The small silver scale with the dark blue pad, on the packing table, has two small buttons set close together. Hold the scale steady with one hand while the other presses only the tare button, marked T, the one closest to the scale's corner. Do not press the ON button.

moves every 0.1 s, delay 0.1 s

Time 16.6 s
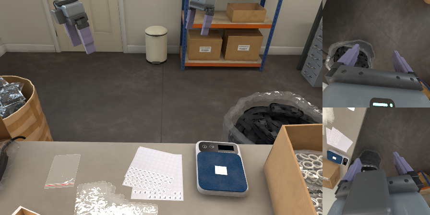C537 R443576426516599498437512577094e403532500 L536587493484597483452508587094e585461535

hold
B500502500
B500509500
B500518500
B500528500
B500536500
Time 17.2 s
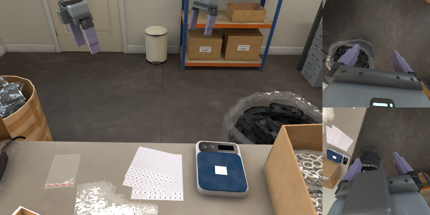C537 R449576426516599498437512577094e410532500 L543587493484597483452508587094e592461535

B500543500
B500550500
B500556500
B500561500
B500564500
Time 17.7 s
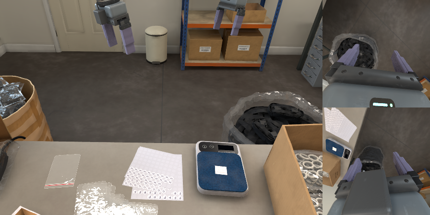C537 R475576426516599498437512577094e431532500 L568587492484597483452508587094e614461534

B500567500
B500568500
B500568500
B500567500
B500565500
